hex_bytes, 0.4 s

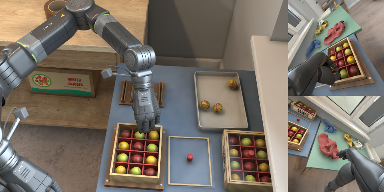R -234 847 421, 0 100 0, 90 0 -45, 96, tips 15 -12 123, 21 106 124, 4 106 125, -13 107 122, -28 104 102. L -6 966 709, 0 100 0, -16 0 99, 0, tips 15 -38 124, 16 -56 126, 6 -43 74, -10 -40 66, -22 -39 60. Camera 1034, 0 76 66, 100 0 0

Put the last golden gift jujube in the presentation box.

8008008008008008000008008008008008008008008008008008008008008008007547DE7E380080B4C9FFE800800800800800800800800800800800800800800800
